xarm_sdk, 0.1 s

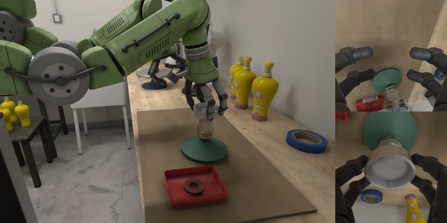R 557 -40 1049, 24 7 -97, -30 95 0, 60, tips 18 -40 146, 18 36 146, -18 37 146, -18 -40 146. L 499 177 1074, 31 -2 -95, 95 10 31, 47, tips 19 32 131, 18 -31 130, -18 -31 131, -18 32 131. Base. Camera 364 -567 1274, 15 91 -39, 99 -16 0
right.set_servo_cartesian([557.4, -39.6, 1049.0, -179.8, 14.4, -162.3])
right.set_gripper_position(406)
right.move_thumb(18.3, -39.9, 146.3)
right.move_index(18.4, 36.3, 146.2)
right.move_middle(-18.4, 37.2, 146.3)
right.move_ring(-18.4, -40.2, 146.2)
left.set_servo_cartesian([498.5, 176.5, 1073.8, 162.2, 2.7, 95.0])
left.set_gripper_position(317)
left.move_thumb(18.9, 31.7, 130.8)
left.move_index(18.4, -31.4, 130.5)
left.move_middle(-18.4, -31.3, 130.8)
left.move_ring(-18.4, 32.0, 131.1)
base.move(0.0, 0.0, 0.0)

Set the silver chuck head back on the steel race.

right.set_servo_cartesian([557.0, -39.9, 1048.5, -179.8, 14.4, -162.3])
right.set_gripper_position(440)
right.move_thumb(18.5, -43.3, 146.4)
right.move_index(18.4, 39.5, 146.8)
right.move_middle(-18.4, 40.4, 146.9)
right.move_ring(-18.4, -42.7, 146.7)
left.set_servo_cartesian([498.7, 176.6, 1073.7, 162.2, 2.7, 94.9])
left.set_gripper_position(318)
left.move_thumb(18.9, 31.7, 130.9)
left.move_index(18.4, -31.2, 130.4)
left.move_middle(-18.4, -31.4, 130.7)
left.move_ring(-18.4, 32.8, 131.3)
base.move(0.1, -0.1, 0.0)
